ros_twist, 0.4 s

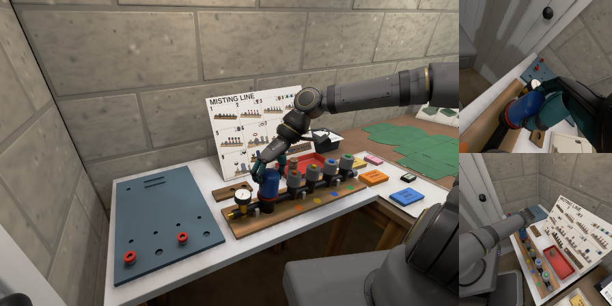R 360 174 940, 0 0 -100, -25 97 0, 45, tips 12 10 105, 21 68 105, 5 68 105. Camera -81 320 1283, 86 -8 -50, -11 -99 -3

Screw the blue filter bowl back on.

twist: {linear: {x: 0.000, y: -0.001, z: 0.001}, angular: {x: 0.00, y: 0.00, z: -1.83}}
gripper: {position: 0.030}
thumb: {thumb_x: -0.002, thumb_y: -0.023, thumb_z: 0.011}
index: {index_x: 0.000, index_y: 0.013, index_z: 0.003}
middle: {middle_x: 0.000, middle_y: 0.008, middle_z: 0.003}
